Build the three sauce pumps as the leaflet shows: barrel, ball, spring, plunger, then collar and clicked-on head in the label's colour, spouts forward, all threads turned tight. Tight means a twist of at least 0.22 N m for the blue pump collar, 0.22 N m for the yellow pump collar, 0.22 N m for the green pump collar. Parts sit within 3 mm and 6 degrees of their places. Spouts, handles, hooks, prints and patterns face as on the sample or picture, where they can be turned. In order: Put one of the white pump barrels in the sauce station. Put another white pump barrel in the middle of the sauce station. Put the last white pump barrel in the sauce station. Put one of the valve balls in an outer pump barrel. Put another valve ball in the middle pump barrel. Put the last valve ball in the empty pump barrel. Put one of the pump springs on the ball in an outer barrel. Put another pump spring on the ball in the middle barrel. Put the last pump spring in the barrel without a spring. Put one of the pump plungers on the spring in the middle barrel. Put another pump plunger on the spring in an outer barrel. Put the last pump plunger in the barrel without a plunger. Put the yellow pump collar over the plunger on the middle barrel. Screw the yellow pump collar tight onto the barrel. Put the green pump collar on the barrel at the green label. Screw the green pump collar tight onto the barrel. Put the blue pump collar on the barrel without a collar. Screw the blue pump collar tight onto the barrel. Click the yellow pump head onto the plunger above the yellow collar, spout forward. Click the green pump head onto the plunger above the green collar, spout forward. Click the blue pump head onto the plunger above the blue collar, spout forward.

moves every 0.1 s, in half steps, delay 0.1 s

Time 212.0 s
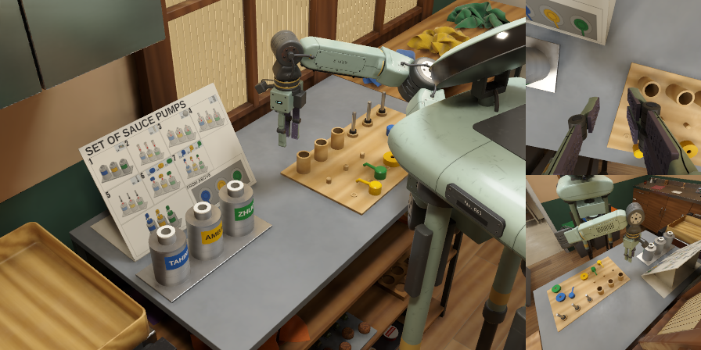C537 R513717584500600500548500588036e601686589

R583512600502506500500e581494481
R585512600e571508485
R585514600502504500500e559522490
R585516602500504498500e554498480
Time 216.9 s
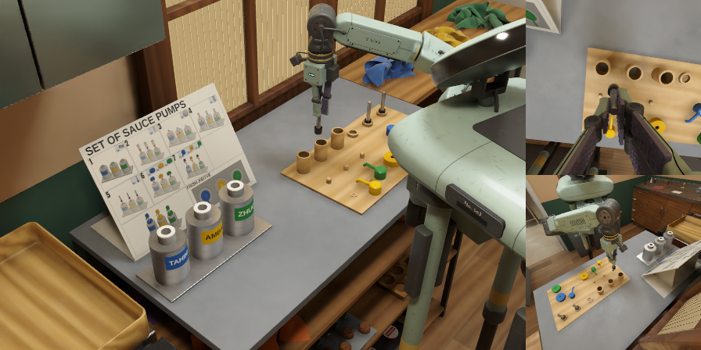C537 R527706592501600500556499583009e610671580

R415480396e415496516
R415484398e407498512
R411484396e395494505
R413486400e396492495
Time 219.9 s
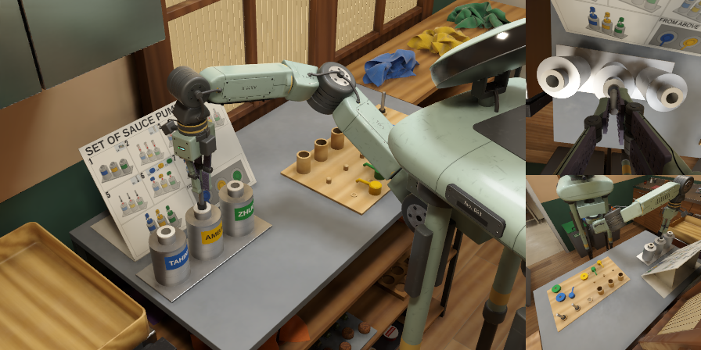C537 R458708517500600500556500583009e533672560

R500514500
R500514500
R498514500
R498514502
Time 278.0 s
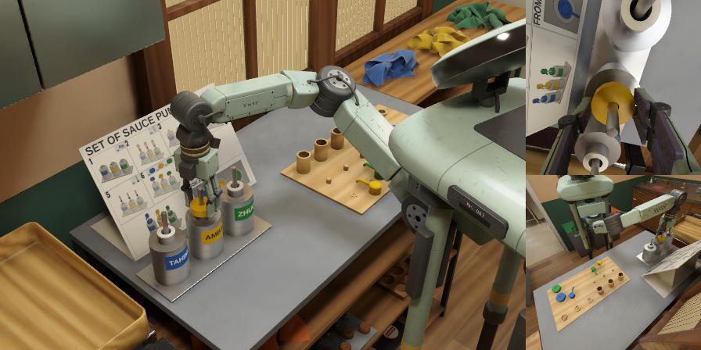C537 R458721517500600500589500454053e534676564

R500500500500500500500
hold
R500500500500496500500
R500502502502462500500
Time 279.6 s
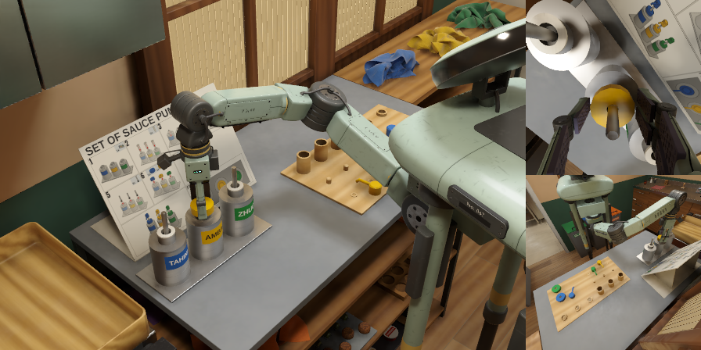C537 R458722518500600500465500594061e529689566

R498500500502384500500
R500498500502384500500
R500500500500382500500e500496500
R500502502500384500500
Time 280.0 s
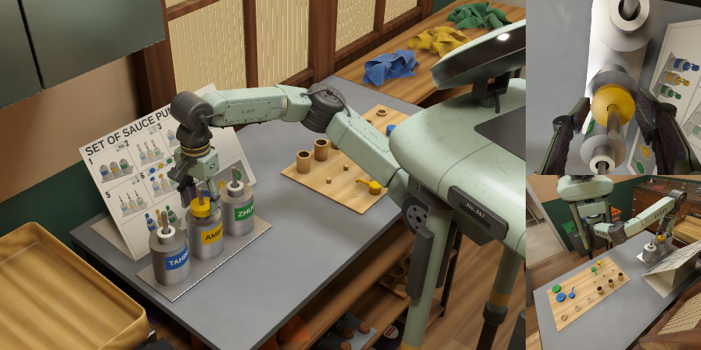C537 R458722518500600500407500536061e530688566

R500500500500384500500e502502502
R500502500500384500500e500494498
R500500500502384500500
R500498500502382500500
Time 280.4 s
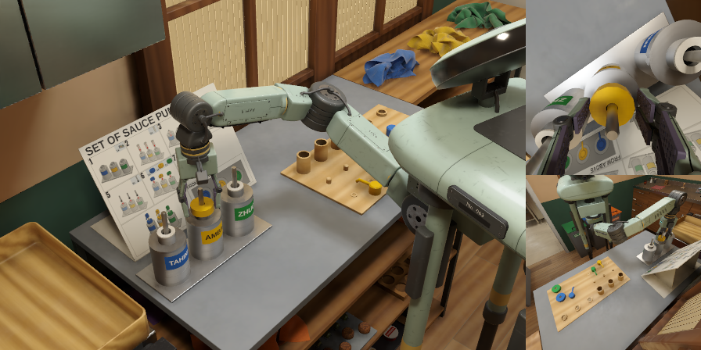C537 R458722518499600500411500454061e530687566

R500500500500384500500e500494498
R500500500500382500500
R500498500502382500500
R500502500502384500500e500500500
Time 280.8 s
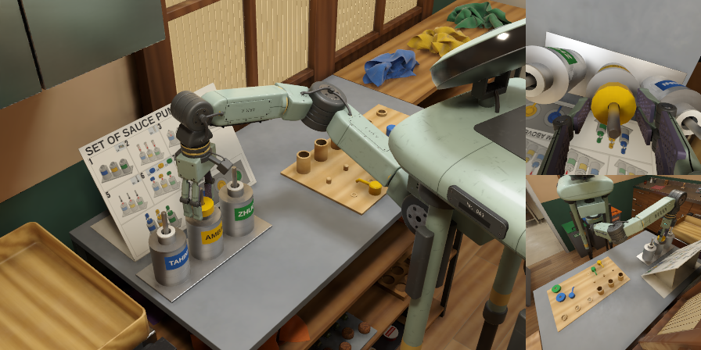C537 R458721518499600500476500403061e529689566

R498502500500388500500e502490498
R500498500500422500500
R500500500500466500500
hold
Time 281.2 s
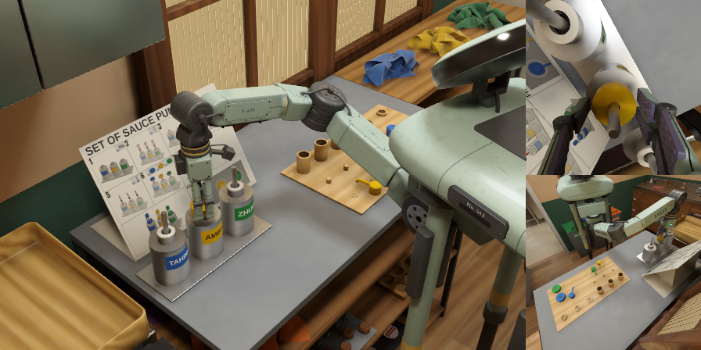C537 R458722518499600500531500405061e530688566

hold
R500500500500502500489
R500500500
hold
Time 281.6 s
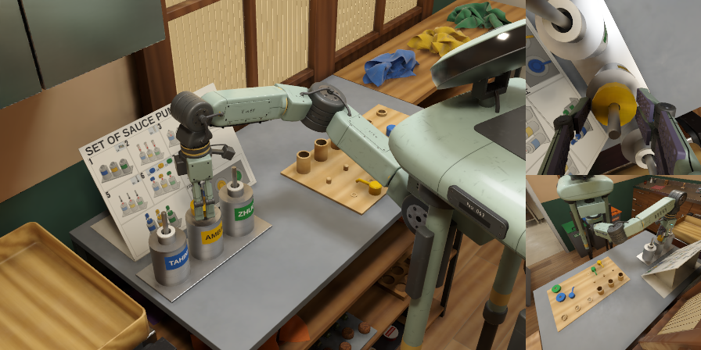C537 R458722518499600500531500405054e530688566

hold
hold
R500500502500500500496
R500500502500502500500
R500500502500538500500
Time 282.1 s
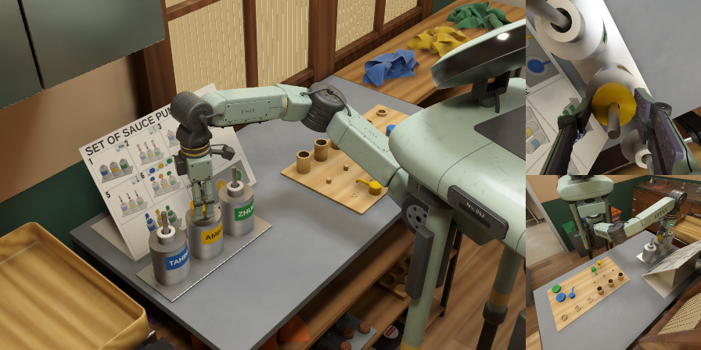C537 R458722518499600500530500405053e530688566

R500500502500584500500
R500500502500612500500
R500500500500620500500
R500500500500620500500
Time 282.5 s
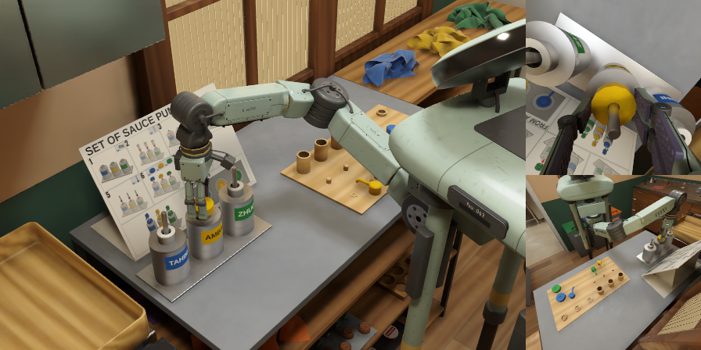C537 R458722518499600500461500408053e531684566

R500500500500620500500
R500500500498620500500
R500500500498618500500e506484496
R498500500500618500500e504492498
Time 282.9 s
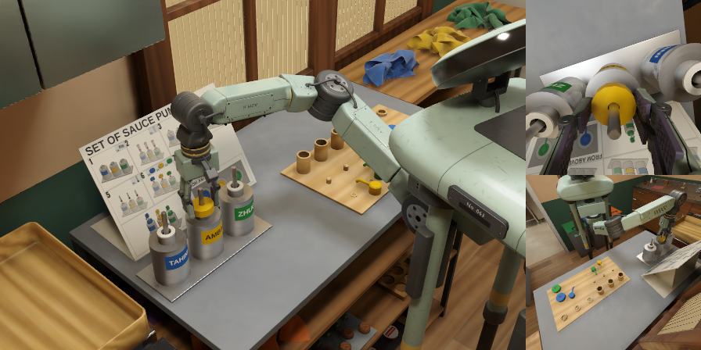C537 R458722518500600500405500470053e534679565

R498500498500616502500e500496498
R498500498500618502500e498502500
R496500500500620502500
R496500500500618502500e498502500
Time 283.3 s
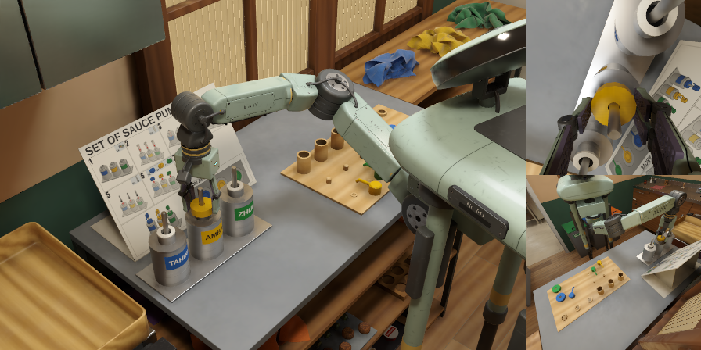C537 R459722518500600500415500552053e534678564

R496500500500618502500
R496500500500618502500e498506502
R496500500500620502500
R494500500500618502500e498502500
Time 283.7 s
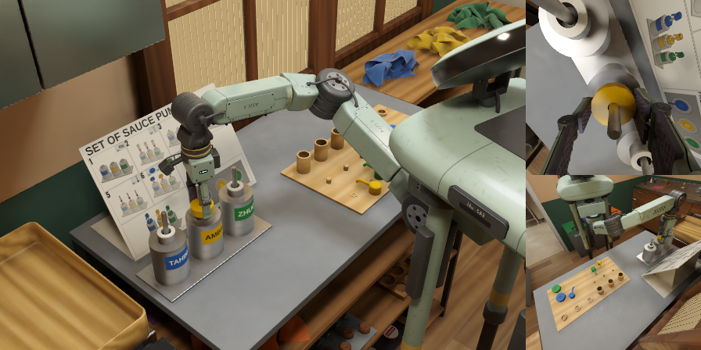C537 R459722518500600500483500599053e534678564

R494500502500618502500e498504502
R494500502500620502500e496508502
R496500502500620502500e498504500
R496500502500618502500e502498500
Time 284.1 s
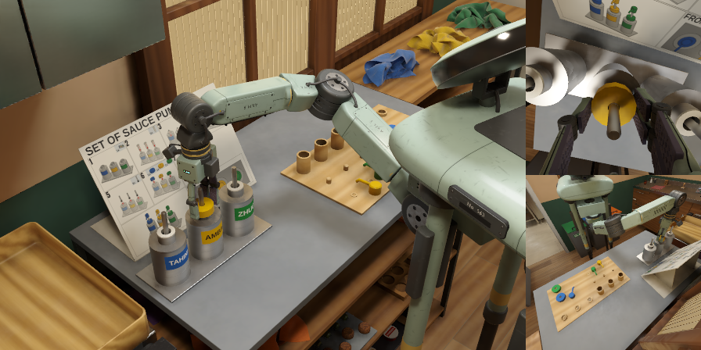C537 R458722517500600500563500578053e533679565

R496500502500620502500e498502500
R496500504500622502500
R496500504500620500500e500500500
R498500504500620500500e500500500
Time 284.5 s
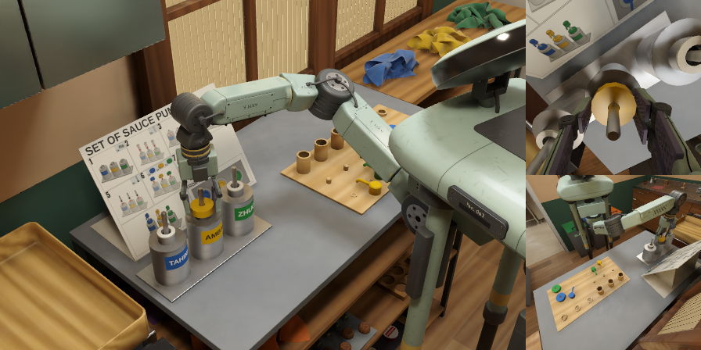C537 R458722517500600500600500503053e534678564

R498500504500616502500
R498500504500582500500
R498500502502536500500
hold
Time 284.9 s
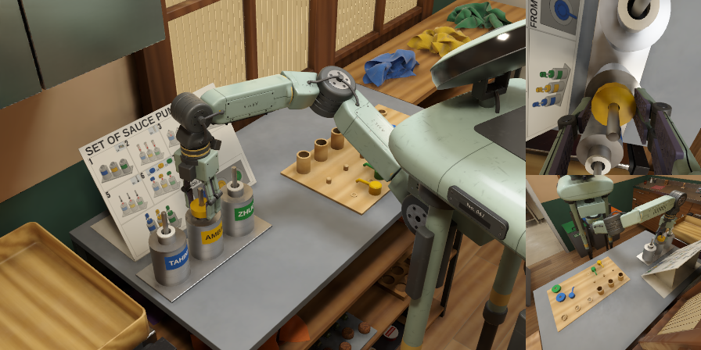C537 R458722517500600500585500448053e535676564

hold
R500500500500500500500
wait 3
R500500500500500500510
R500500500500500500508
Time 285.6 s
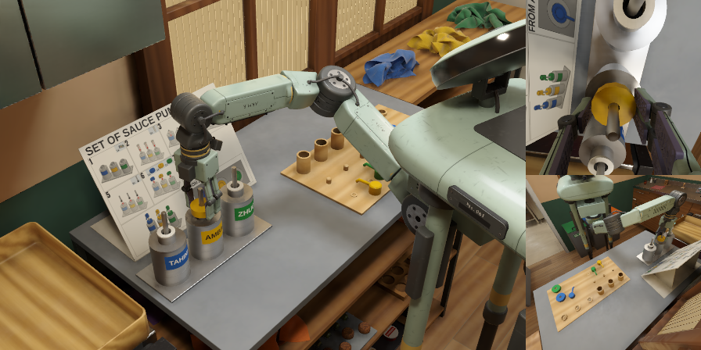C537 R458722517500600500585500447053e535676563

hold
hold
R500500500500498500500
R500500500500470500500
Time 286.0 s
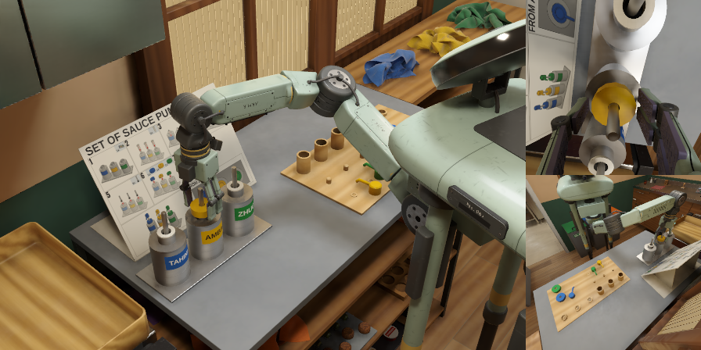C537 R458722517500600500585500448061e535676563

R500500502500424500500
R500500502500394500500
R500500500500386500500
R500500500502382500500
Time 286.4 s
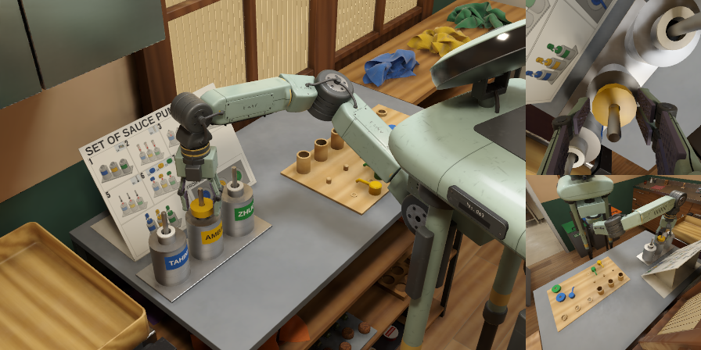C537 R458722518500600500599500511061e533680565

R500500500502382500500
R500500500500382500500
R500500500500384500500e488532505
R500500500500384500500
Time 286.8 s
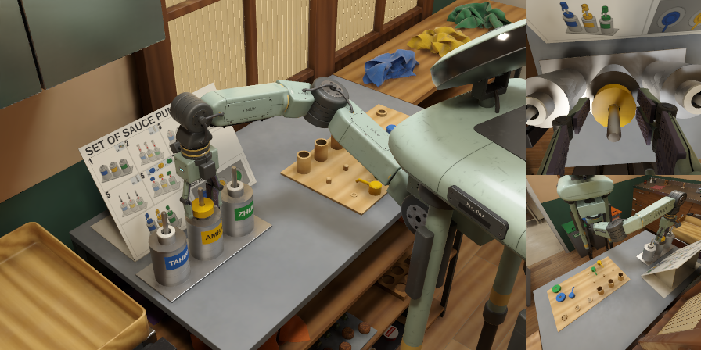C537 R458722518500600500557500582061e530686566

R500502500500384500500e496512502
R500500500500386500500e502496500
R500500502502382500500
R500500500502382500500e498498498
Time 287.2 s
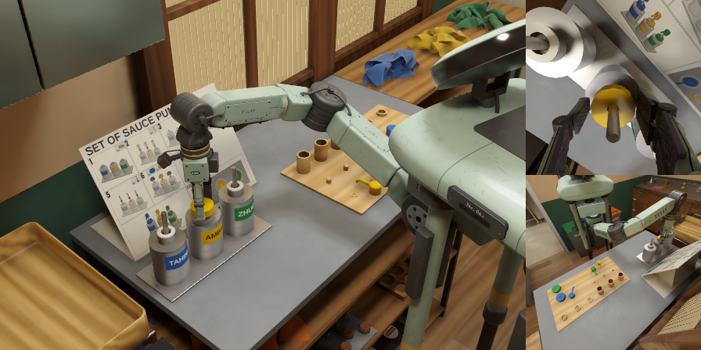C537 R458722518500600500476500597061e530688566

R500502500500386500500e502494500
R500500500500384500500
R500500500500384500500e498504500
R500500500500382500500e500496498
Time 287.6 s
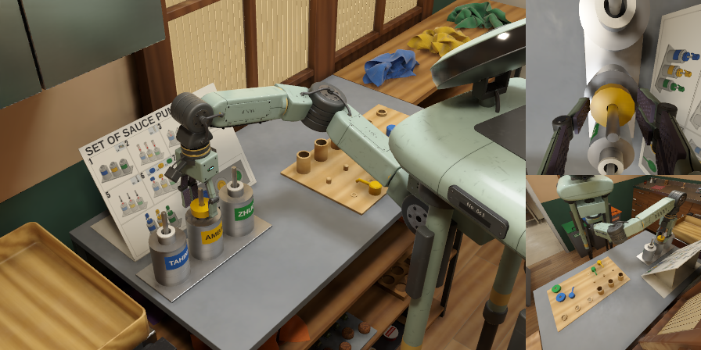C537 R458722518499600500412500548061e530688566

R500498502502382500500
R500498500500382500500e500498500
R500502500500382500500e502496500
R500500500502382500500
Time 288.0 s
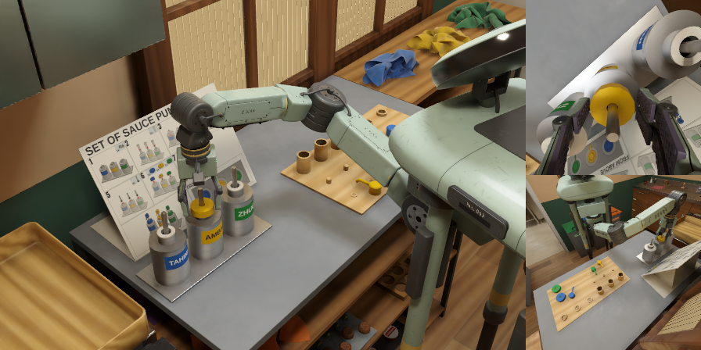C537 R458722518499600500406500466061e530687566

R500500500502380500500e498504500
R498500500500384500500e500494498
R500500500500386500500
R500500500500384500500
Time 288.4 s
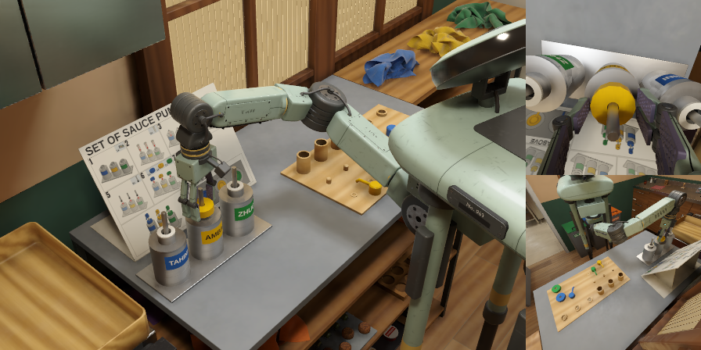C537 R458722518499600500464500407061e530688566

R500500500502384500500e498498498
R500500500502410500500e504486498
R500498500500458500500
hold
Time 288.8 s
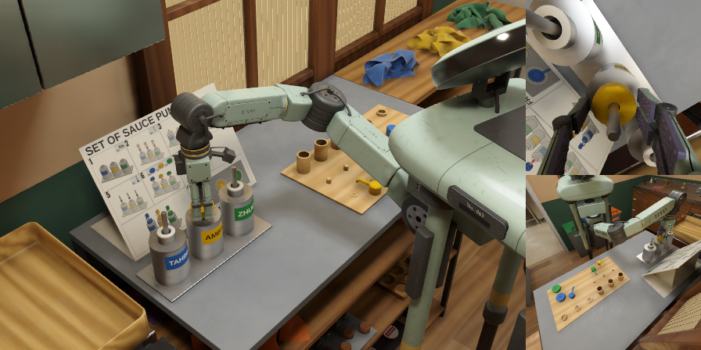C537 R458722518499600500524500403061e530688566

R500502500
hold
hold
hold
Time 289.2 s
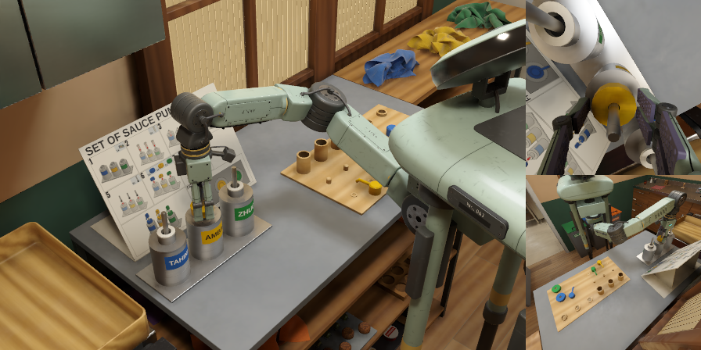C537 R458722518499600500524500403061e530688566

R498500500500500500488
hold
R500500500
hold
R500500502500512500500
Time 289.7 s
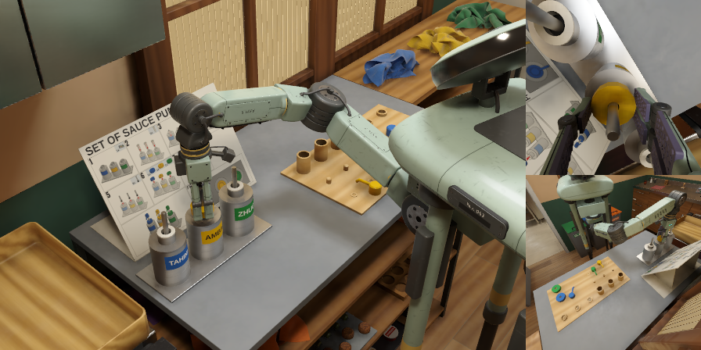C537 R458722518499600500524500403053e530688566

R500500502500556500500
R500500502500600500500
R500500502500620500500
R500500500500626500500
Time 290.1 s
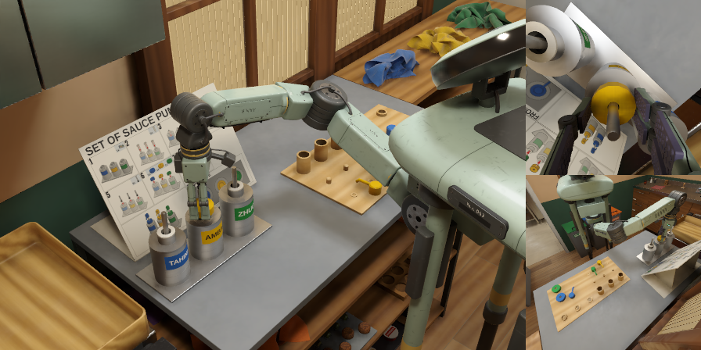C537 R458722518499600500477500403053e531684566

R500500500500624500500
R500500500500622500500
R500500500498624500500e510478495
R500500498498624500500e506490498
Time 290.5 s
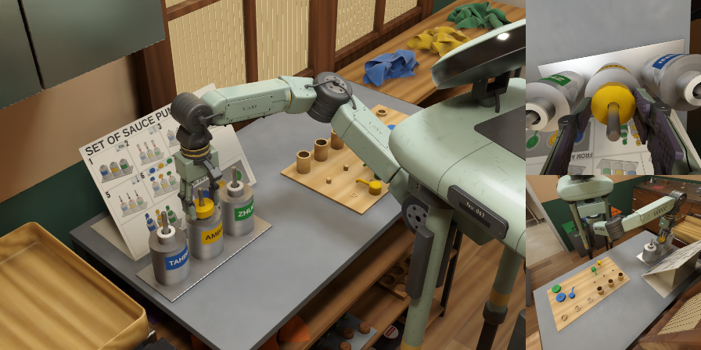C537 R458722518500600500409500458053e534679565

R498500498500624500500e500502500
R498500498500622502500e498504502
R498500498500624502500
R496500498500624502500e500500500
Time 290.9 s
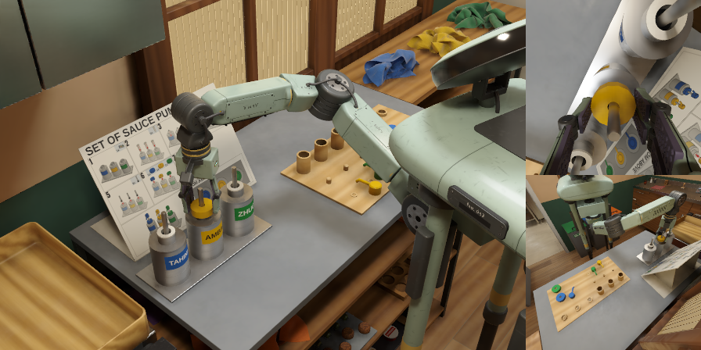C537 R458723518500600500410500544053e534678565

R496500498500624502500e498504500
R494500498500622502500e496510502
R494500498500624502500
R494500500500626502500e500504502
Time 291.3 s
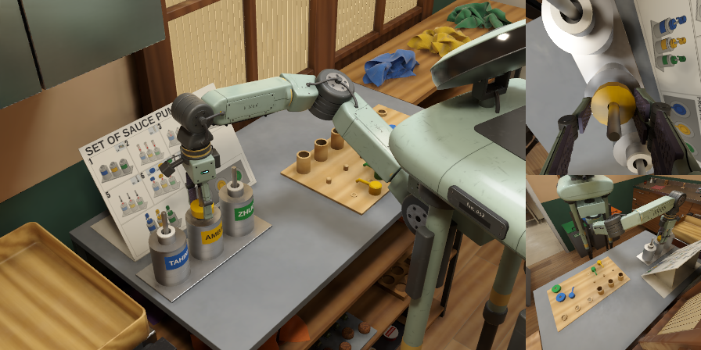C537 R459723518500600500477500597053e534678564

R494500500500626502500
R494500502500624502500e500504502
R494500502500624502500e500502502
R494500502500626502500e498508504
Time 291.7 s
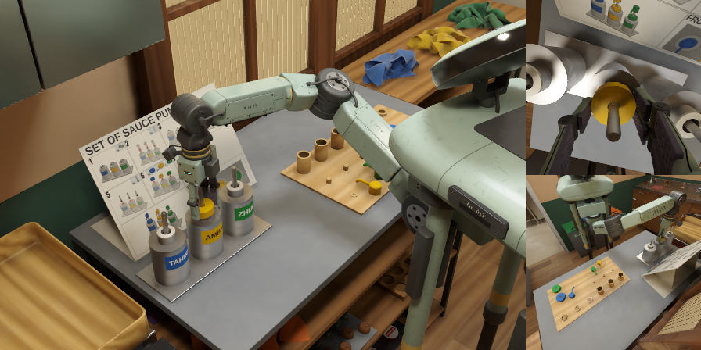C537 R459723517501600500562500579053e533679564

R494500502500626502500e500502500
R496500504502626502500e502500500
R496500504502626502500e502500500
R496500504500612502500
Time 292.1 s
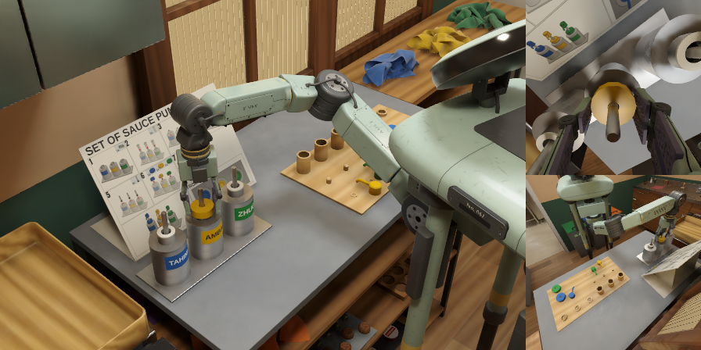C537 R458723517500600500600500499053e533679564

R498500504500568502500
R498500504
hold
hold
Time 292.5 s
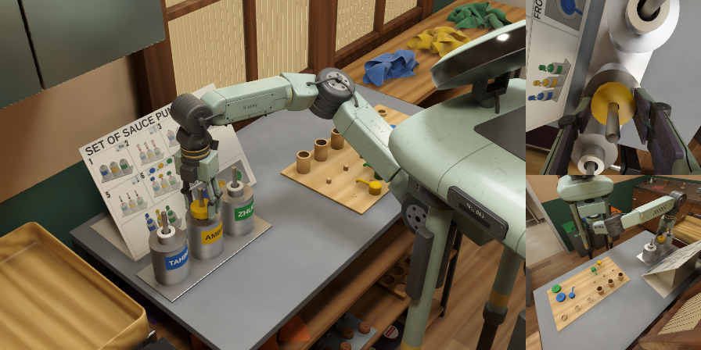C537 R458723517500600500591500459052e534677564

R500500500500500500500
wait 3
R500500500500500500510
R500500500500500500508
hold
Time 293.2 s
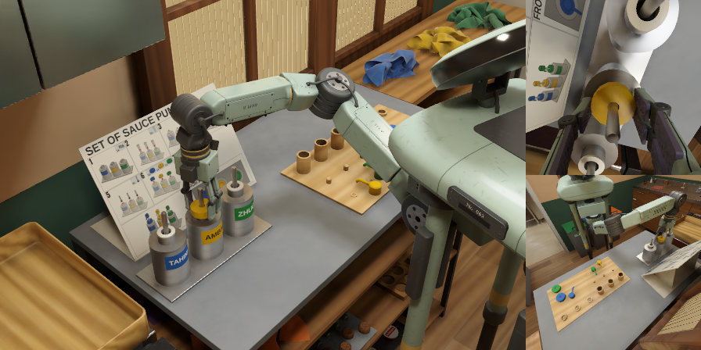C537 R458723517500600500591500459056e534677564

hold
R500500500500494500500
R500500502502456502500
R500500504502412502500
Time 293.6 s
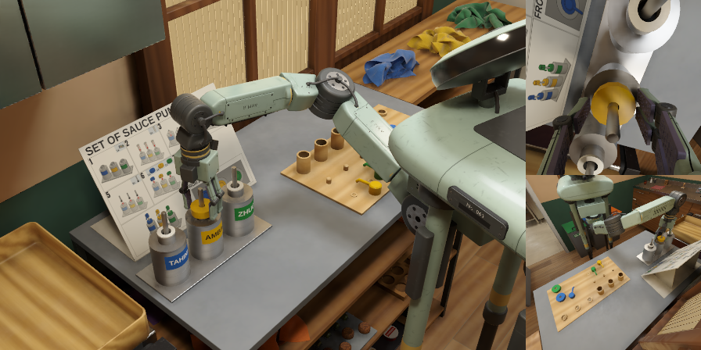C537 R458723517500600500595500470061e534678564

R500500502500386500500
R500500502500380498500
R498500500500378500500
R500500500502382500500
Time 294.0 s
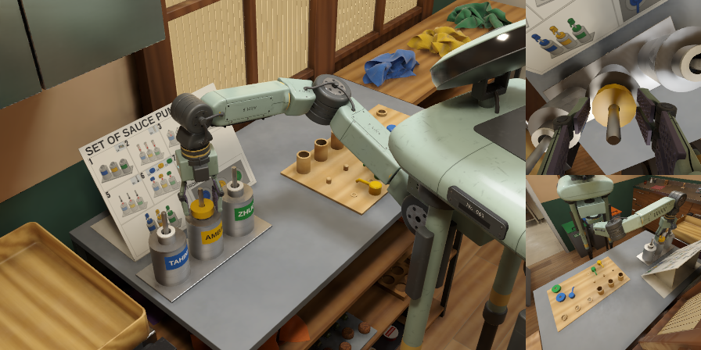C537 R458723518500600500586500551061e532684566

R500502500502382500500
R500502500500382500500e488530503
R500500500500380500500e494514502
R500500500500382500500e500500500
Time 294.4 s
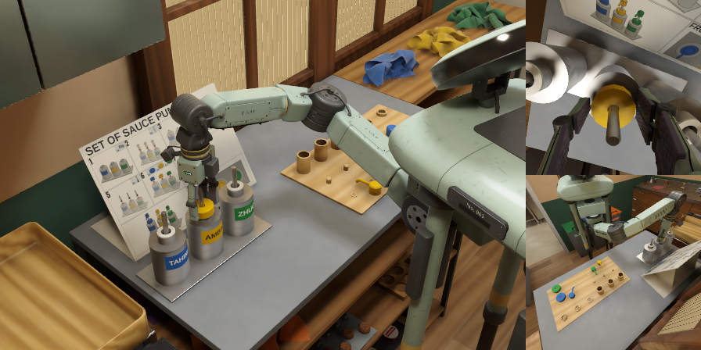C537 R458723518500600500517500599061e530688566

R502498500502382500500
R500500500500382500500e502498500
R500502500500380500500
R500500502502382500500e498502500
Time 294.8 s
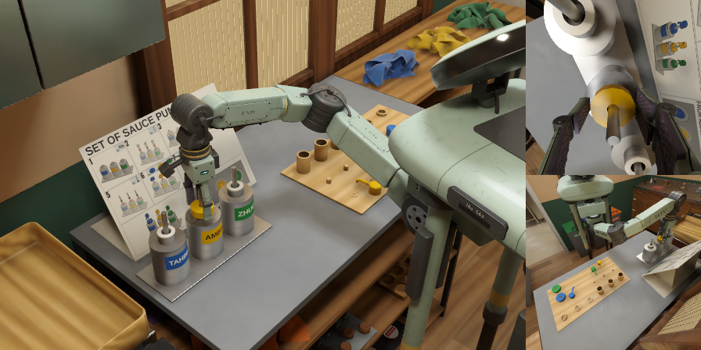C537 R458723518500600500437500577061e530688566

R500500500500380500500e504492500
R500500500500380500500
R500500500500380500500
R500500500500378500500e500500500
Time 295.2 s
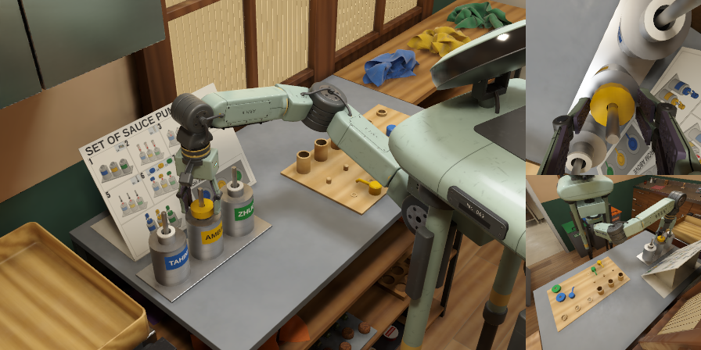C537 R458723518499600500400499503061e530689566

R498500500502380500500e502490498
R500498500502388500500
R500500500500422500500
R500502502500468500500
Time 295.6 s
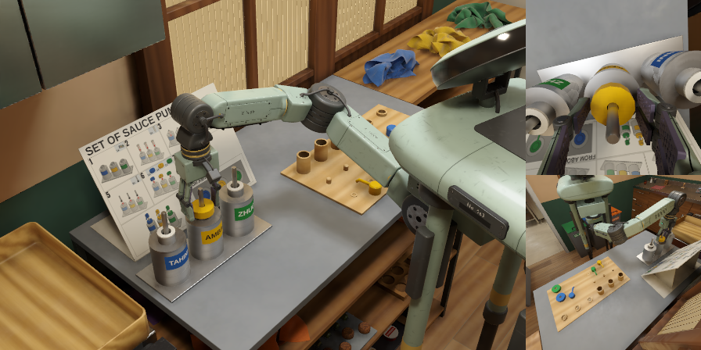C537 R458723518499600500425500434061e529689566

R500500500
hold
R500500500500500500500
hold
R500500500500500500486
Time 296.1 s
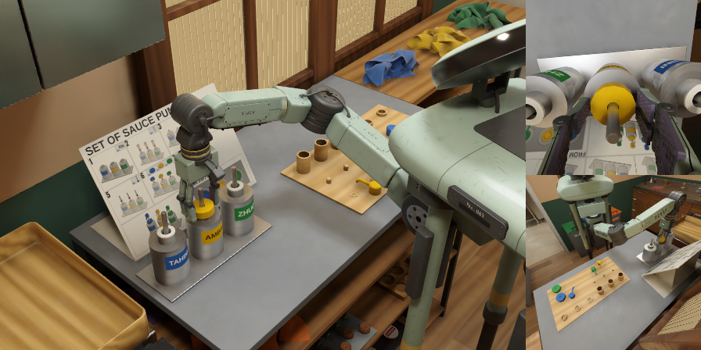C537 R458723518499600500427500431061e529689566

hold
hold
hold
hold
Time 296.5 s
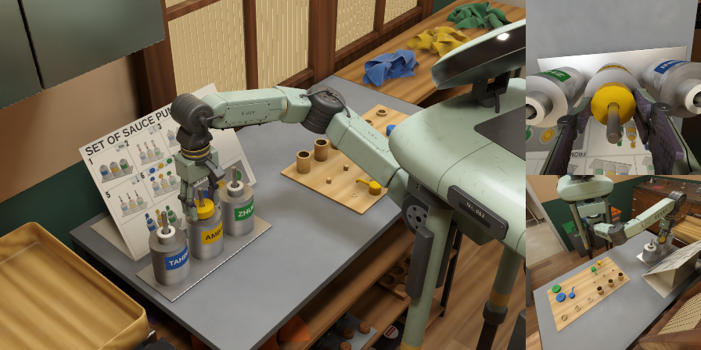C537 R458723518499600500427500432054e529689566

hold
hold
hold
R500500500500522500500
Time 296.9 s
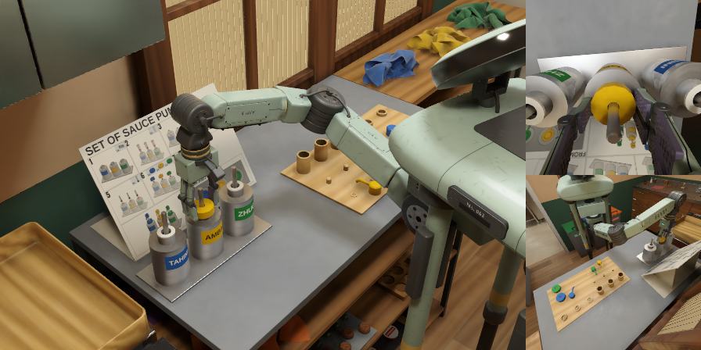C537 R458723518499600500427500432053e529689566

R500500500500568500500
R500500500500606500500
R500500498498622500500
R498500498498624500500
